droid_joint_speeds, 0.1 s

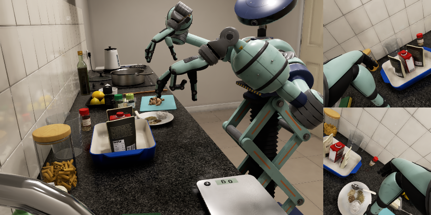R joints 111 16 -73 96 -105 103 -104, 517 15 292, 0 0 -100, 100 0 0, 96, tips 15 -12 123, 21 106 124, 4 106 125, -13 107 122. L joints 51 68 -11 103 76 -84 19, 543 429 235, 20 -17 -96, -98 5 -21, 96, tips 15 8 124, 24 -102 125, 6 -102 125, -10 -40 66. Torso joints 370. Camera 715 1240 452, -14 -94 -29, -98 17 -5

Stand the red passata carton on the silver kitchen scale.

[0.01, -0.01, 0.00, 0.01, 0.00, 0.01, 0.01, 0.00, 0.000, 0.000, 0.000, 0.000, 0.000, 0.000, 0.000, 0.000, 0.000, 0.000, 0.000, 0.000, 0.69, -0.68, -0.64, -0.30, -0.62, -0.33, 0.17, 0.00, 0.000, 0.000, 0.000, 0.000, 0.000, 0.000, 0.000, 0.000, 0.000, 0.000, 0.000, 0.000, 0.000]
